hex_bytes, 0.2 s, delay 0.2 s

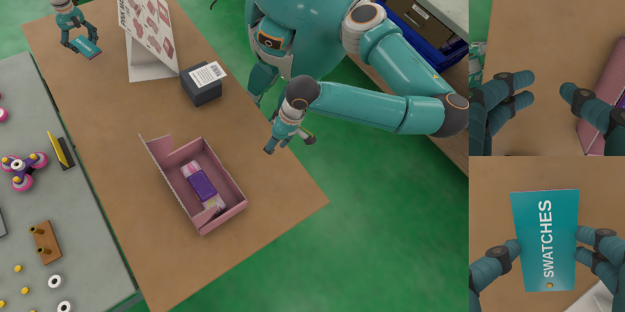R -508 806 799, -1 100 -2, 64 2 77, 49, tips 0 -33 145, 12 33 146, -12 33 146. L 157 723 362, -6 100 -5, -68 -7 -73, 24, tips 0 21 145, 12 -20 146, -12 -20 147. Base. Camera 1678, 5 91 41, 100 -5 0

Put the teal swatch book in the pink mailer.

8027ED5AE8167EF7FEB9D800800800800800800800800800800800800800800800CE3800800800800800800800800800800800800
